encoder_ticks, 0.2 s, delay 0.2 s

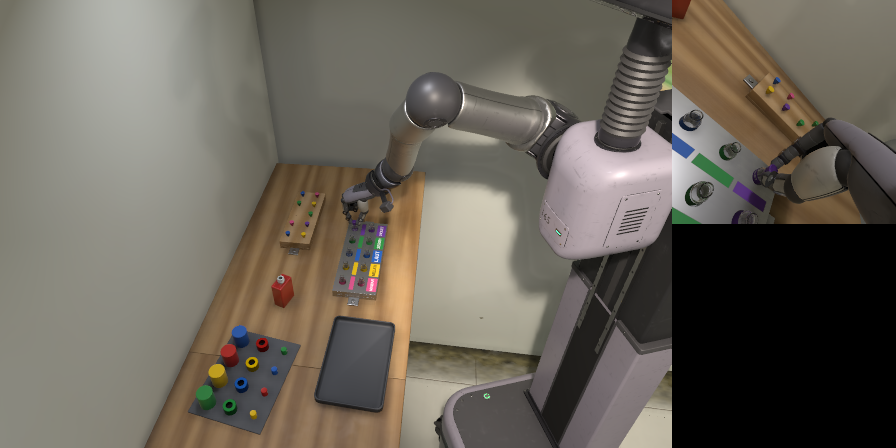R joints 121 -10 -34 126 -24 39 54, 425 -332 49, 4 -2 -100, 86 -50 5, 2, tips 14 29 105, 13 48 106, 6 38 54, -8 36 48. Torso joints 818. Base. Camera 611 619 889, -11 -74 -66, -98 20 -6
3426,1932,1664,3479,1780,2495,2663,2,14,29,105,13,48,106,6,38,54,-8,36,48,818,0,0,2048

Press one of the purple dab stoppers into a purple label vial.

3419,1934,1665,3474,1784,2496,2662,0,14,38,102,14,39,103,6,38,54,-8,36,48,818,0,0,2048
